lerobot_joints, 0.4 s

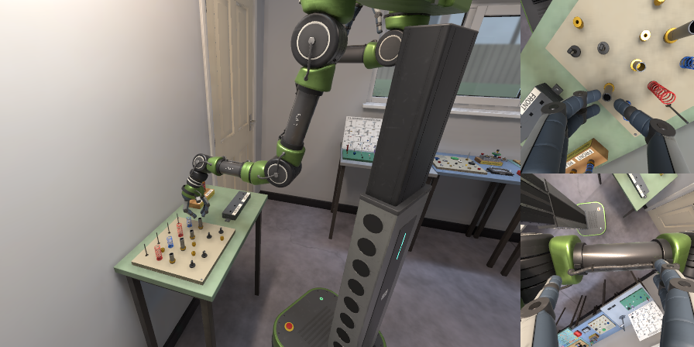R joints 3 81 130 2 110 -1, 249 -231 1642, 0 0 -100, 100 0 0, 126, tips 0 -75 146, 12 74 147, -12 74 147. L joints 23 6 81 -29 -68 -120, 479 428 919, -2 -10 -99, 24 97 -11, 18, tips 0 18 145, 12 -17 146, -12 -17 146. Torso joints 833. Base. Camera -365 775 1537, 70 -57 -43, -63 -78 2
{"right_j1.pos": 2.7, "right_j2.pos": 80.7, "right_j3.pos": 129.7, "right_j4.pos": 1.8, "right_j5.pos": 109.7, "right_j6.pos": -1.4, "right_grip.pos": 100, "right_thumb_x.pos": 0.0, "right_thumb_y.pos": -74.8, "right_thumb_z.pos": 145.6, "right_index_x.pos": 11.5, "right_index_y.pos": 73.6, "right_index_z.pos": 146.7, "right_middle_x.pos": -11.5, "right_middle_y.pos": 73.6, "right_middle_z.pos": 146.7, "left_j1.pos": 22.8, "left_j2.pos": 6.1, "left_j3.pos": 80.8, "left_j4.pos": -28.8, "left_j5.pos": -67.7, "left_j6.pos": -120.1, "left_grip.pos": 14, "left_thumb_x.pos": 0.0, "left_thumb_y.pos": 18.1, "left_thumb_z.pos": 145.4, "left_index_x.pos": 11.5, "left_index_y.pos": -17.1, "left_index_z.pos": 146.5, "left_middle_x.pos": -11.5, "left_middle_y.pos": -17.1, "left_middle_z.pos": 146.5, "t1.pos": 832.7, "forward.pos": 0.0, "left.pos": 0.0, "turn_left.pos": 0.0}

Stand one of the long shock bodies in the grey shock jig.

{"right_j1.pos": 2.6, "right_j2.pos": 80.7, "right_j3.pos": 129.7, "right_j4.pos": 1.8, "right_j5.pos": 109.7, "right_j6.pos": -1.4, "right_grip.pos": 100, "right_thumb_x.pos": 0.0, "right_thumb_y.pos": -74.8, "right_thumb_z.pos": 145.6, "right_index_x.pos": 11.5, "right_index_y.pos": 73.6, "right_index_z.pos": 146.8, "right_middle_x.pos": -11.5, "right_middle_y.pos": 73.6, "right_middle_z.pos": 146.8, "left_j1.pos": 22.8, "left_j2.pos": 6.4, "left_j3.pos": 79.9, "left_j4.pos": -28.9, "left_j5.pos": -67.2, "left_j6.pos": -119.8, "left_grip.pos": 15, "left_thumb_x.pos": 0.0, "left_thumb_y.pos": 17.7, "left_thumb_z.pos": 145.4, "left_index_x.pos": 11.5, "left_index_y.pos": -17.4, "left_index_z.pos": 146.6, "left_middle_x.pos": -11.5, "left_middle_y.pos": -17.4, "left_middle_z.pos": 146.6, "t1.pos": 832.7, "forward.pos": 0.0, "left.pos": -0.1, "turn_left.pos": 0.0}
